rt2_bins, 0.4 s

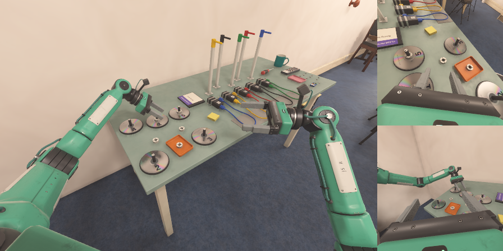R 600 -26 264, -9 99 -7, 100 9 2, 110. L 730 346 101, 26 -70 -66, -94 -35 0, 49. Camera 137 26 584, 73 22 -65, 29 -96 0

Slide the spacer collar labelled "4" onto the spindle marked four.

0 128 128 128 128 128 128 0 82 77 126 129 128 90 140
